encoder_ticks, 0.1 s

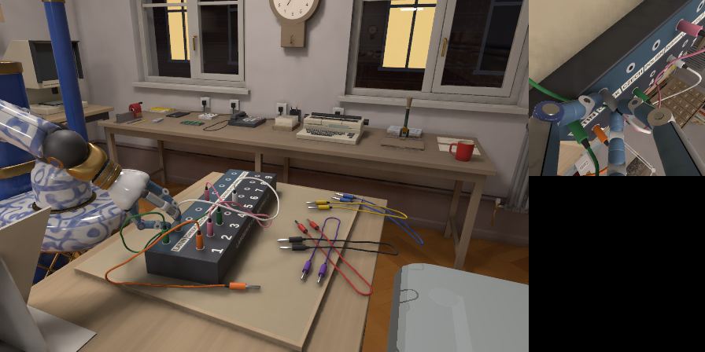R joints 93 52 85 136 -28 17 -43, 467 2 110, 51 54 -67, 46 49 74, 15, tips 0 -27 146, 9 5 148, -8 4 148. Torso joints 508. Base. Camera 983 -508 478, -45 81 -36, 87 49 1
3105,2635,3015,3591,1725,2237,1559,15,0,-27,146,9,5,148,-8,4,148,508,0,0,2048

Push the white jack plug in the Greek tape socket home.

3091,2630,3003,3590,1723,2232,1562,3,0,-20,146,6,5,143,-13,7,145,507,0,0,2048
